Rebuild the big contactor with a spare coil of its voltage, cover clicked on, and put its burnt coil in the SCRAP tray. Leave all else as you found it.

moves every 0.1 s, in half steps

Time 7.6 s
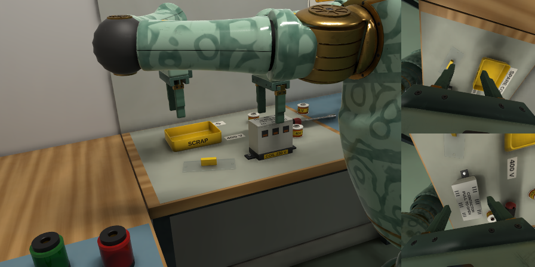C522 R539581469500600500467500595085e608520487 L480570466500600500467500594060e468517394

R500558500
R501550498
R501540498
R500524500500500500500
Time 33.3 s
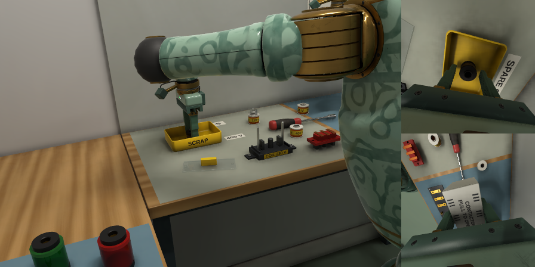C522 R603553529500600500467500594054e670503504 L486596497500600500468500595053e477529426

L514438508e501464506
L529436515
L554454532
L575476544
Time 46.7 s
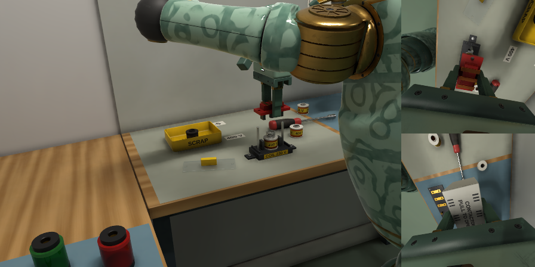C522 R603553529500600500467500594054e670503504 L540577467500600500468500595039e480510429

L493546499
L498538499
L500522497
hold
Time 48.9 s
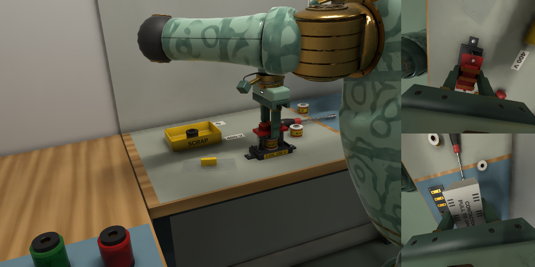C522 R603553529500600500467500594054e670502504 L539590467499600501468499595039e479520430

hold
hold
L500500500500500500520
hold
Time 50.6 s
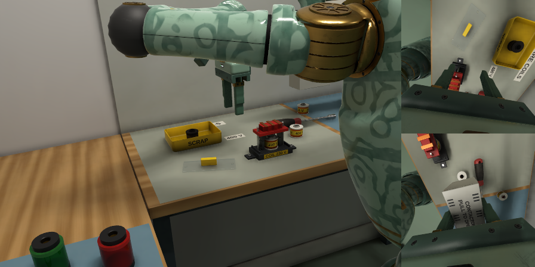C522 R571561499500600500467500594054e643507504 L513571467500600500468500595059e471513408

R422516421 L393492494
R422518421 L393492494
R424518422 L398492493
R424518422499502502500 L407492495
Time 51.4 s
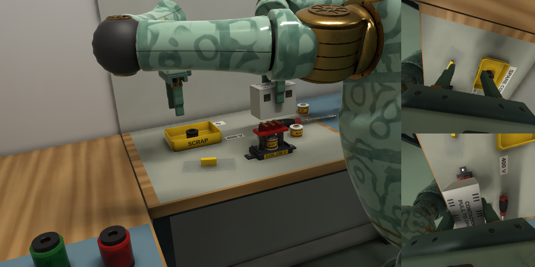C522 R541569470500600500468500595054e610513488 L479569465500600500468500595059e468517394

R492520494
R498508499499500502500
hold
hold
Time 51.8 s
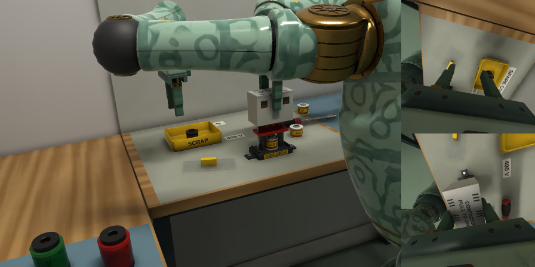C522 R539572469500600500468500595054e609515488 L479569466500600500468500595059e468517394

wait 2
R503498500
hold
L502498501
hold
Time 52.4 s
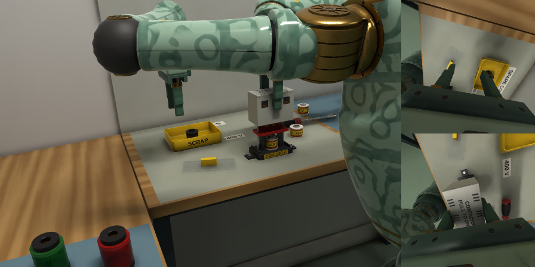C522 R540572469500600500468500595054e609515488 L479569466500600500468500595059e468517394

hold
hold
R501516498
R502538501
R502554501e499542502 L501500498
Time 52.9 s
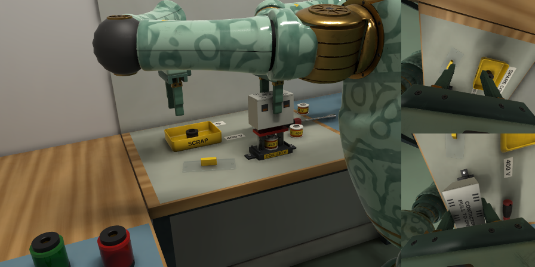C522 R540575469500600500468500595054e609518488 L479569466500600500468500595059e468517394

R500558500
R500554497
R501548498
R500534500
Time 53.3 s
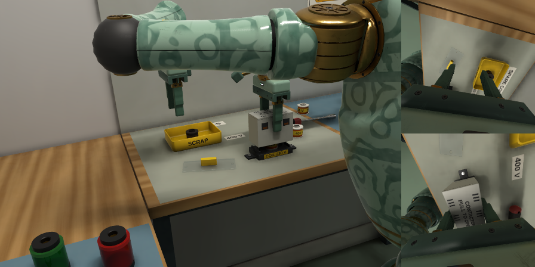C522 R540588469500600500467500595054e609526488 L479569466500600500468500595059e468517394

R500522500
R501518498
R501518498
R501518498
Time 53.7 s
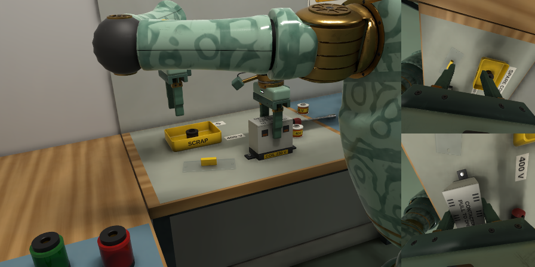C522 R540592469499600501467499595054e609528487 L480569466500600500468500595059e468517394

R501522498
R502522501
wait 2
R502516501
R502508501
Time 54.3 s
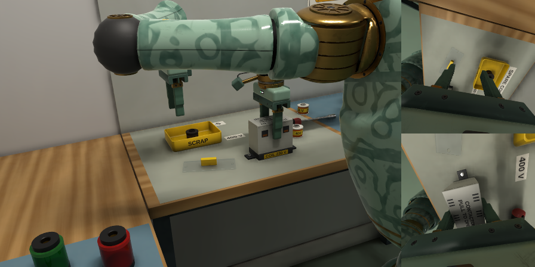C522 R540592469499600501467499594054e609528487 L480569465500600500468500595059e468517394

R502502501
R502496501
R502494501
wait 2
R501498498500500500500
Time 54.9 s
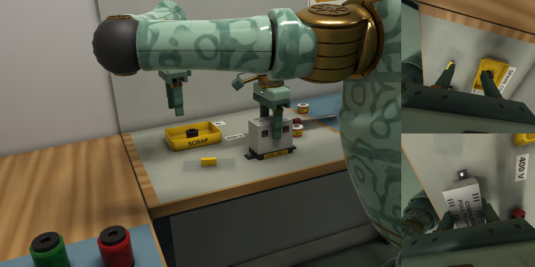C522 R540592469499600501467499594054e609528487 L479569466500600500468500595059e468517394

hold
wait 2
R502498501500500500531
hold
hold
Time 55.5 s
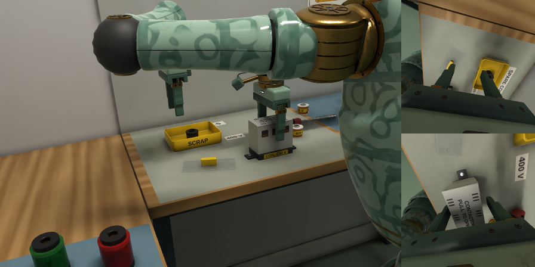C522 R540592469499600501467499594084e609527487 L480569466500600500468500595059e468517394

R501500498
R501492498
R501472498498500499500
R502448501
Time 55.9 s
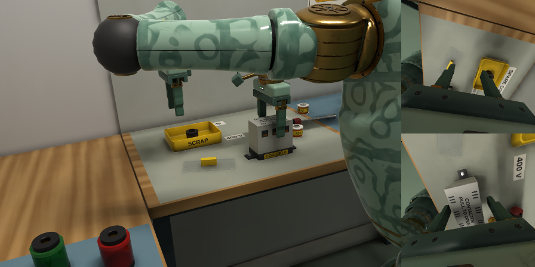C522 R540588469500600500467500595085e609526487 L480569466500600500468500595059e468517394

R503430502
R513424510
R530430524
R549442541
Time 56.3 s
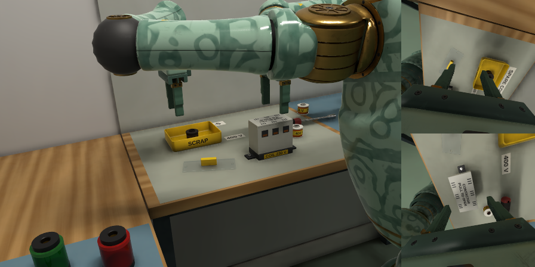C522 R544573473500600500467499595085e612516490 L479569466500600500468500595059e468517394

R562454557
R567464560
R565472559
R558474553e559490529
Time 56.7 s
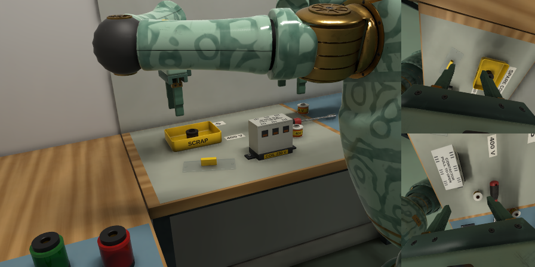C522 R557566485500600500468500595085e626511498 L480569466500600500468500595059e468517394

R544480538e544492519
R528488522
R513494510
hold
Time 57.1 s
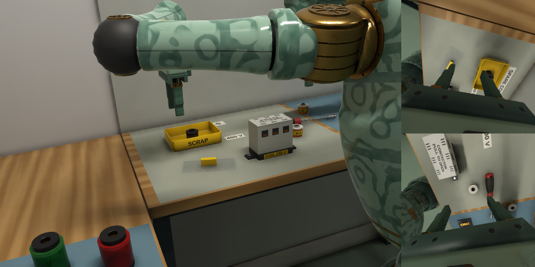C522 R562564489500600500468500595085e633509501 L480569466500600500468500595059e468517394

hold
hold
hold
hold
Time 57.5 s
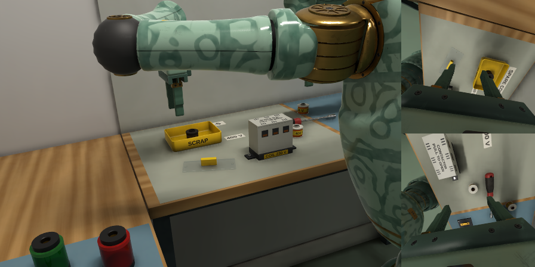C522 R562564489500600500468500595085e633509501 L480569466500600500468500595059e468517394

hold
hold
hold
hold
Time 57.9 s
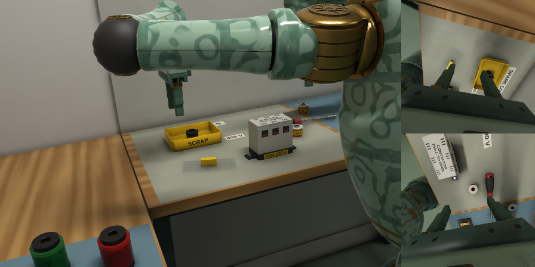C522 R562564489500600500468500595085e633509501 L480569466500600500468500595059e468517394

done
